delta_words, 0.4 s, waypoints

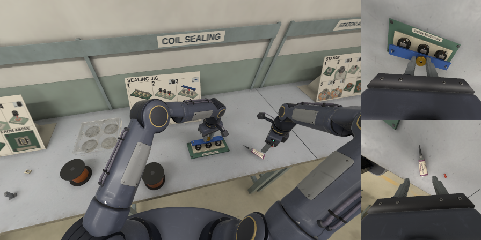R 412 634 392, 0 100 0, 60 0 80, 60. L 145 677 462, 0 100 1, -90 0 -44, 26. Base. Head 0 49. Camera 741, 0 75 66, 100 0 0

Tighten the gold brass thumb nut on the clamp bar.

R tipaway 0 L right 0 cw 34 close 4 E499500
